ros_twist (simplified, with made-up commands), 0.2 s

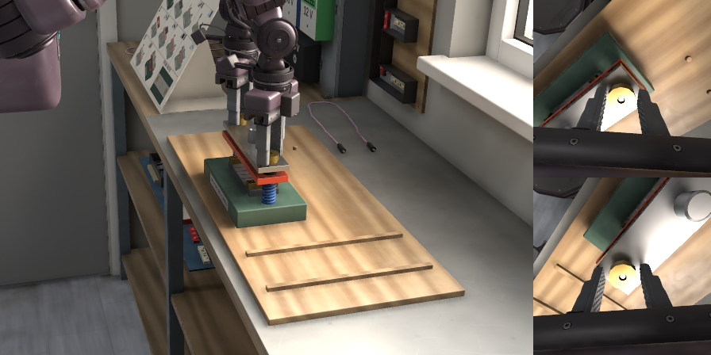R 480 -43 139, 0 0 -100, 70 71 0, 40. L 480 148 140, 0 0 -100, 70 71 0, 35. Base. Camera 60 -1318 698, 28 87 -41, 95 -30 3

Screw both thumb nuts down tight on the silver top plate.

right_twist: {linear: {x: 0.000, y: 0.000, z: 0.000}, angular: {x: 0.00, y: 0.00, z: 0.00}}
right_gripper: {position: 0.000}
left_twist: {linear: {x: 0.000, y: 0.000, z: 0.000}, angular: {x: 0.00, y: 0.00, z: 0.00}}
left_gripper: {position: 0.000}
cmd_vel: {linear: {x: 0.000, y: 0.000}, angular: {z: 0.00}}
